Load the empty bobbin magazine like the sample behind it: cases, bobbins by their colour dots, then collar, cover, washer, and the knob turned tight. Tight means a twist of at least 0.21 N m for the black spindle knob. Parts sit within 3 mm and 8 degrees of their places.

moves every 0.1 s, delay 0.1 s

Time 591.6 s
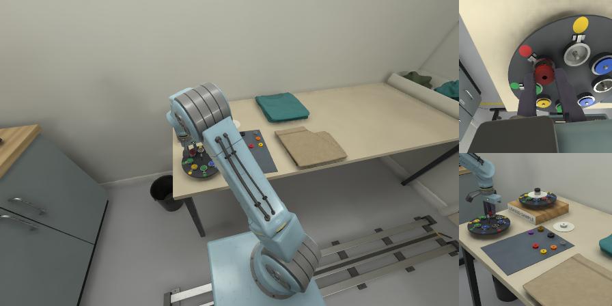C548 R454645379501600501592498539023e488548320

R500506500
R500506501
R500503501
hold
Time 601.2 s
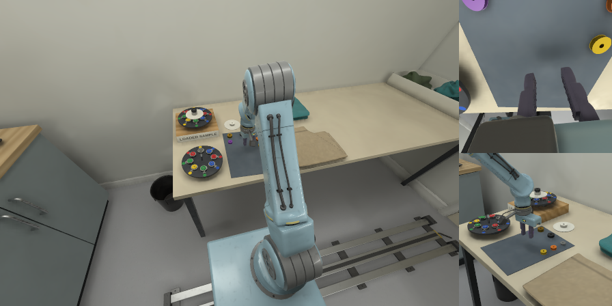C548 R529647397500600500592500539031e528543335

R535512516
R522513510
R513512506500500500500
R505508502
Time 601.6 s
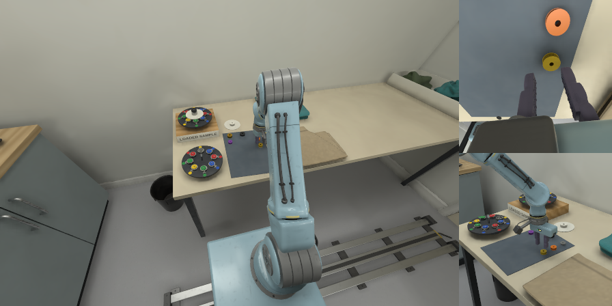C548 R542652403500600500592500539031e533548341

hold
hold
R500500501
R500501501
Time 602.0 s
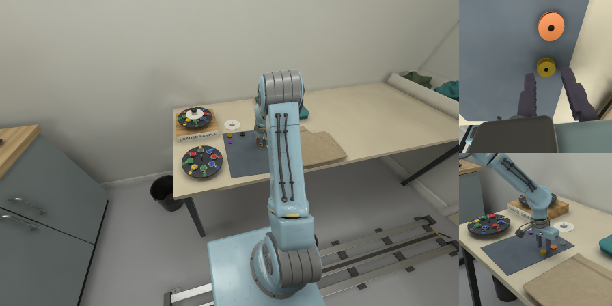C548 R542653403500600500592500539031e534548342

R500504500
R501507500
R501508500
R500507500
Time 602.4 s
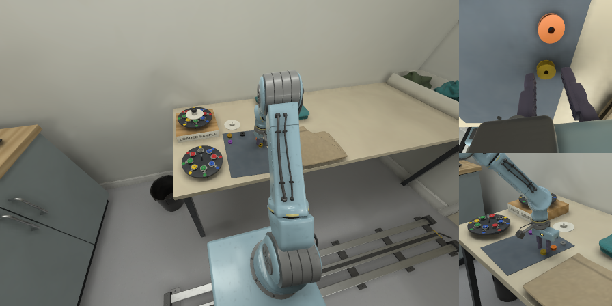C548 R543656404500600500592500539031e534549343

R500504500
hold
hold
R500500500500500500469
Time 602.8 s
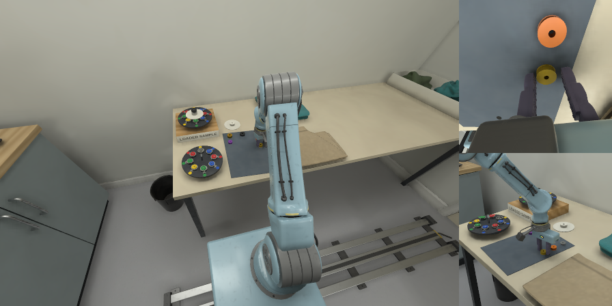C548 R543657404500600500592500539031e534550343

hold
hold
hold
hold
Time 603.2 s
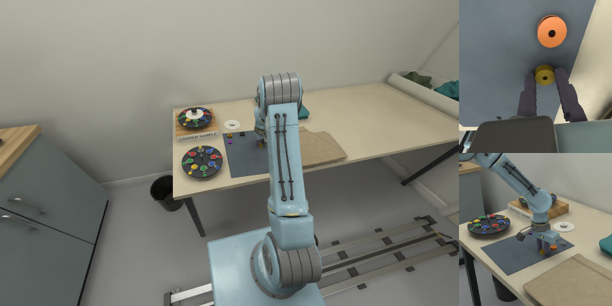C548 R543657404500600500592500539024e534550343

hold
R500496500
R500490500
R494484498
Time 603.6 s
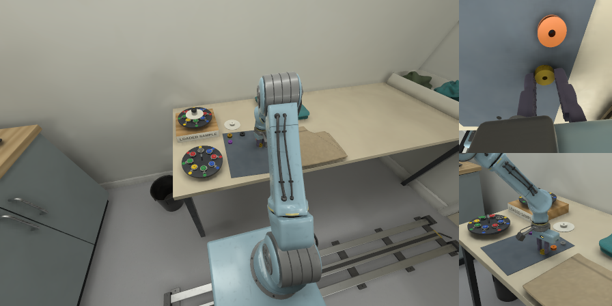C548 R543656404500600500592500539023e534549342

R485479496500499500500
R473479494
R461482491500498500500
R454487489
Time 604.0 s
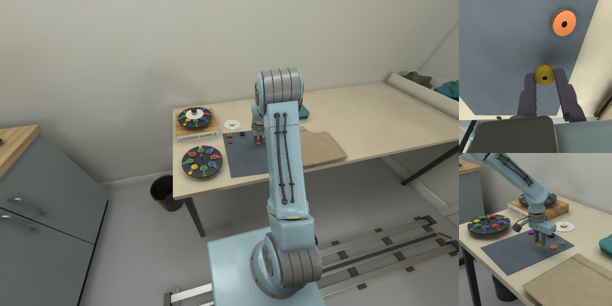C548 R534647402500600500592500540023e528544336

R452490489e474494486
R451492489500499501500e473496487
R450494489
R450495489500498500500
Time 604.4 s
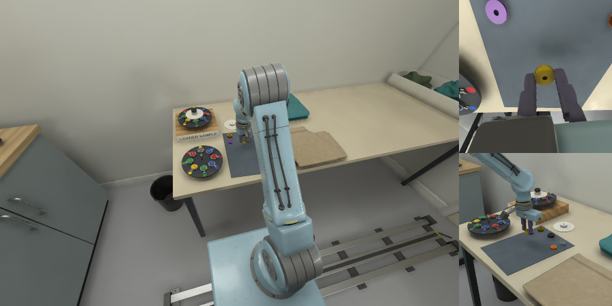C548 R513643397500600500591500542023e517541330

R450497489
R450498488499499500500
R450498488499499501500
R451499489500498501500
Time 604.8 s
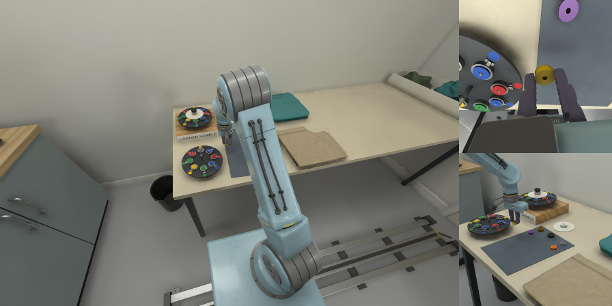C548 R491642392500600500590500544023e507542327

R452500489
R455502490500499500500
R462502492500498500500
R471503494
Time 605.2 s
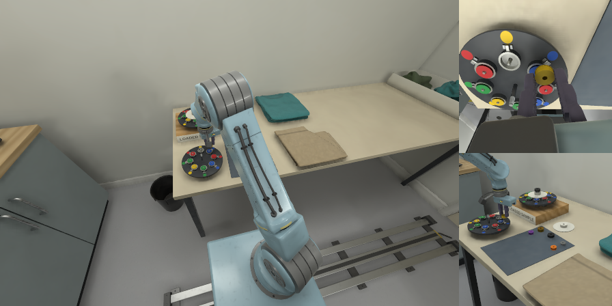C548 R471642387500600500589500546023e498545324

R479504495500499500500
R488504497
R495502499
hold
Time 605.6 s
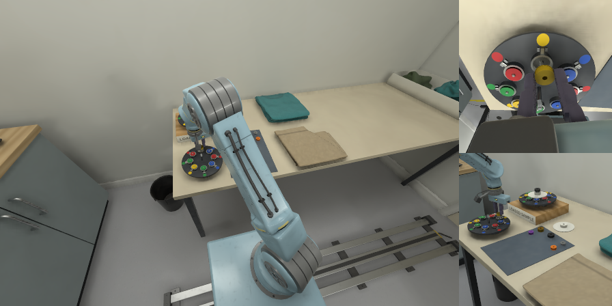C548 R464643385500600500588500547023e494546324

hold
hold
R500504500501500499500
R500507500
R500508501501500499500
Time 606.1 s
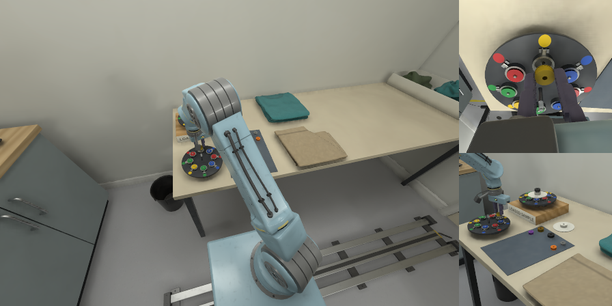C548 R463644386501600501588499547023e494547324

R501506501
R500505500
R501506501
hold
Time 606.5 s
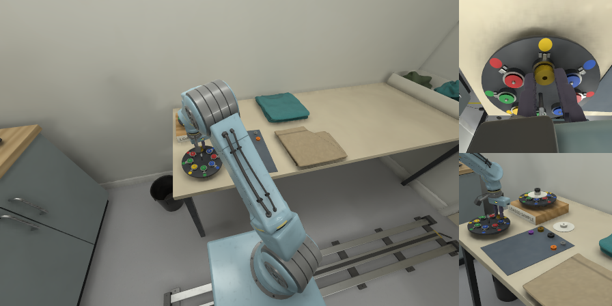C548 R463647386501600501588498547023e493548325

hold
hold
R500502500
R500503500500500500510
R500502500500500500505
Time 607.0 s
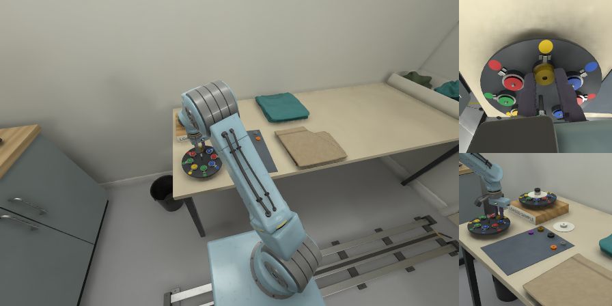C548 R463648386501600501588498547023e493549325

hold
hold
R501499501
R502495502
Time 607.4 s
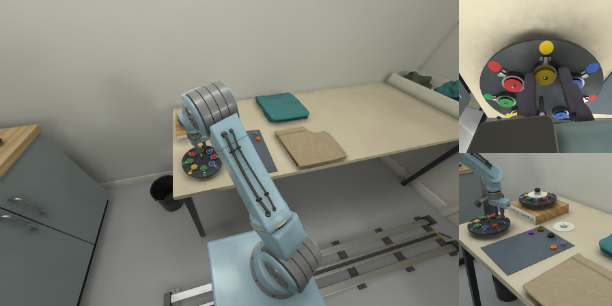C548 R463648386501600501588499547028e493549325

R505491505500500500507
R515491514
R525493525
R530496530
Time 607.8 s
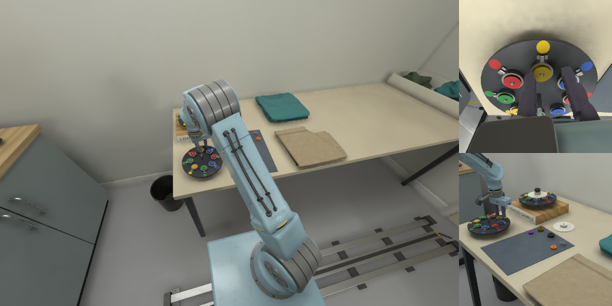C548 R468645390501600501588499547035e496548327

R533498534
R536501536
R536503536
R536505536499499500500
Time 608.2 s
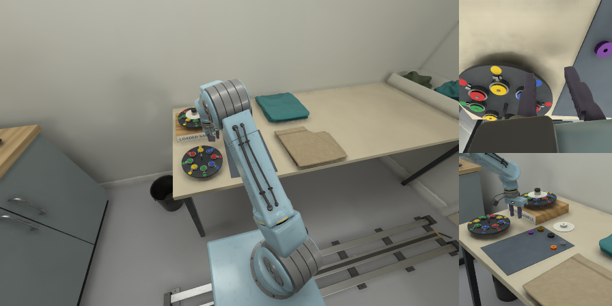C548 R482645404501600501588499547035e504553337

R534507535
R530510531
R523511524
R515512516
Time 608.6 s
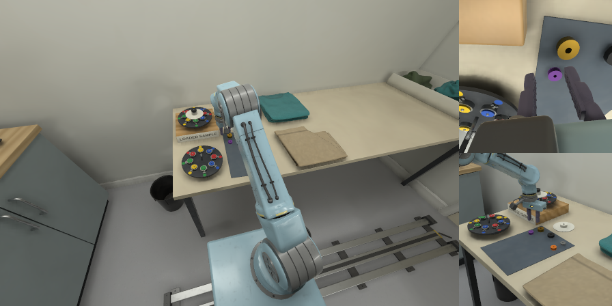C548 R496648418501600500588499547035e511561347

R508511508
R503507503
R501502501500500501500
hold
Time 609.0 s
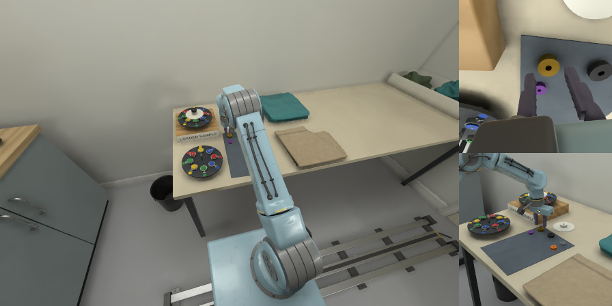C548 R499652422501600500588499547035e512564349

R500500500
R500501500
R501505500
R501510500
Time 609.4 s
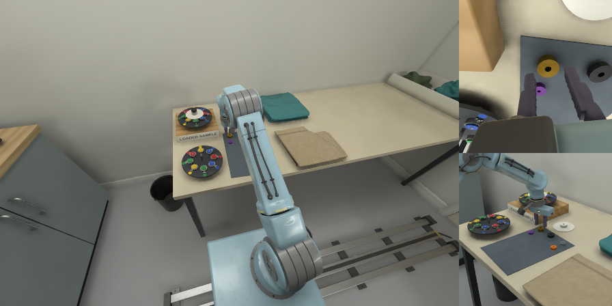C548 R499652422500600500588500548035e512564349

R501513500
R501513500
R500508500
hold
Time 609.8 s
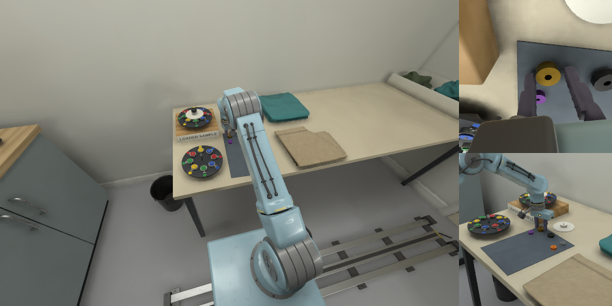C548 R500658422500600500588500548035e512566351

hold
R500500500501500500465
hold
hold
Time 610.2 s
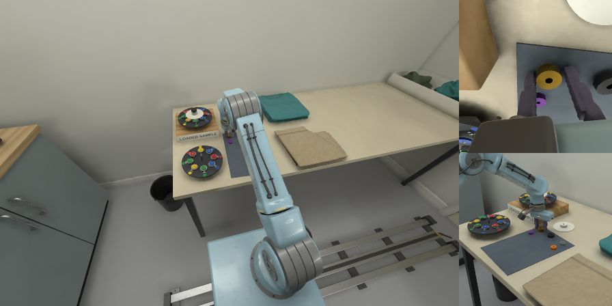C548 R500658422500600501588500548029e512566350

hold
hold
hold
R500498500e496500499
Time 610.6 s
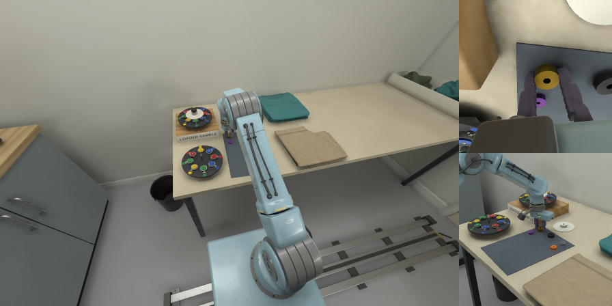C548 R500658422500600501588500548027e512566350

R500492500
R499484499
R497476493
R491470485500499500500
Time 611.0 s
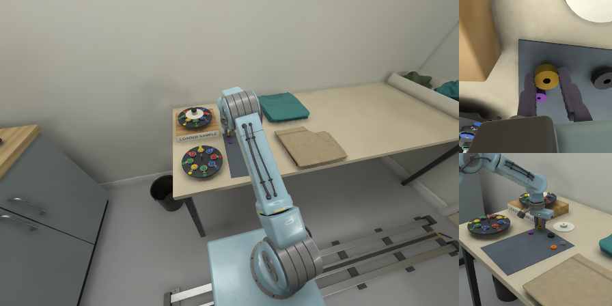C548 R499653421500600501588500547027e511562348

R483470474499498500500
R477474465499498500500
R473479459
R473484457500498500500
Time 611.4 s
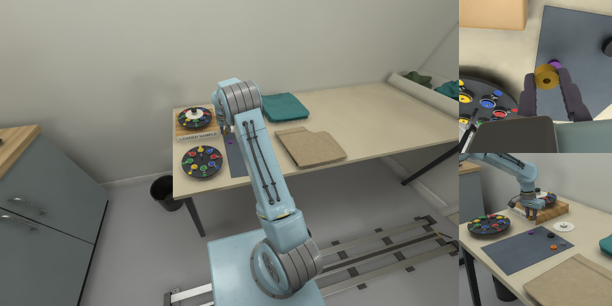C548 R491641409500600500587500549027e508550336

R472489455
R471491454
R470494454500498500500
R472496457
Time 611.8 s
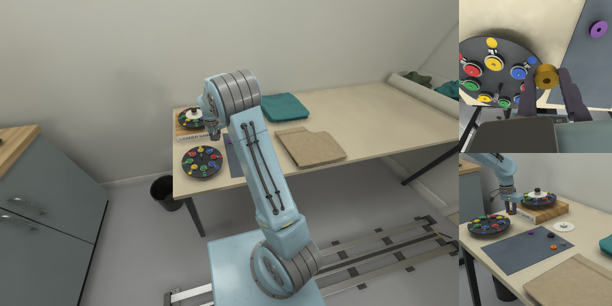C548 R479636390500600501586500551027e504540322

R474498461499498500500
R478500467
R484502476500498500500
R490502484
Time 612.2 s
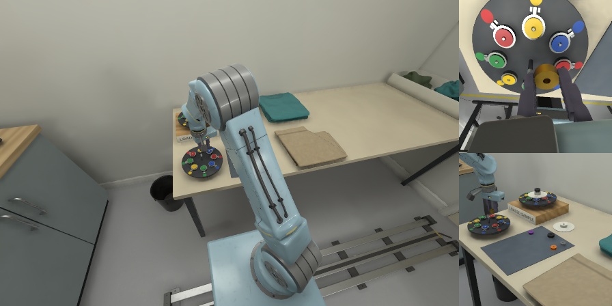C548 R468636374500600500584500553027e501536314

R495501492
hold
hold
hold
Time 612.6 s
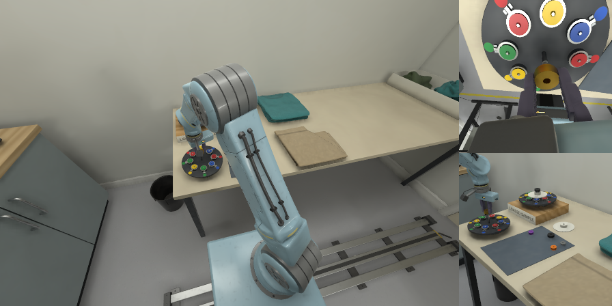C548 R466636371500600501584500554027e500536313

R500504501
R501507501
R501511501
R500513500
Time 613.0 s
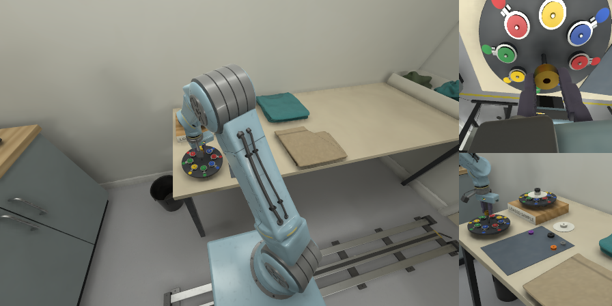C548 R466639371499600500584500555027e499537314

R500513500
R500510500
hold
R500501500
